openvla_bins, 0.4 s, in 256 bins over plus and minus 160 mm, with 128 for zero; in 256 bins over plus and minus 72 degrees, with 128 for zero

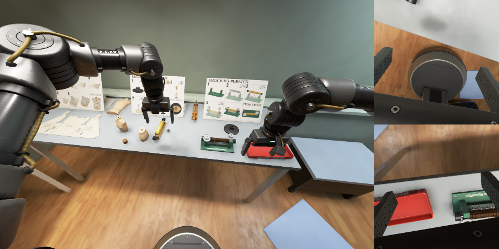R 296 119 523, 0 72 69, -100 -1 1, 110. L -133 -19 611, 0 72 69, 100 1 -1, 110. Base. Camera 1399, 0 -72 -69

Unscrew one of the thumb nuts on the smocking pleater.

127 127 129 128 128 128 255 126 128 128 128 128 128 255 172 132 148
